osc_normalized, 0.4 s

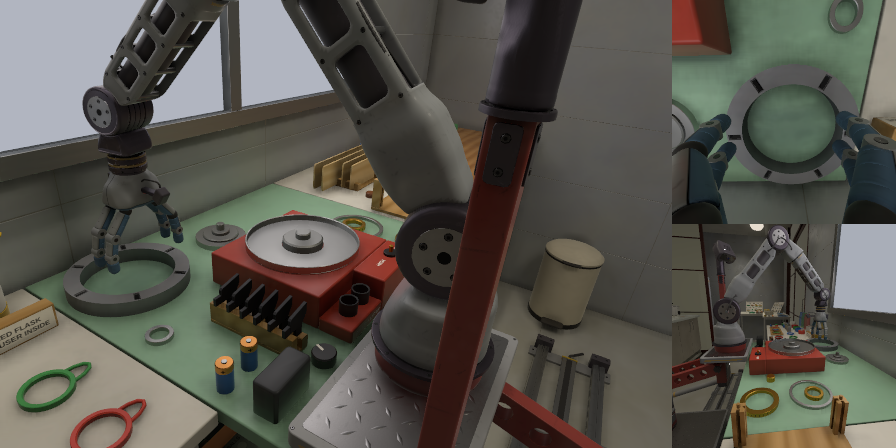R 828 86 80, -1 -1 -100, 0 100 -1, 118, tips 18 -67 147, 18 66 147, -18 67 146, -18 -67 146. Base. Camera 182 518 486, 44 -79 -43, -85 -52 6

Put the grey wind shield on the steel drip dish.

[0.069, 0.065, -0.080, 0.000, 0.000, 0.000, -0.87, 0.000, 0.000, 0.000, 0.000, 0.000, 0.000, 0.000, 0.000, 0.000, 0.000, 0.000, 0.000, 0.000, 0.000, 0.000]
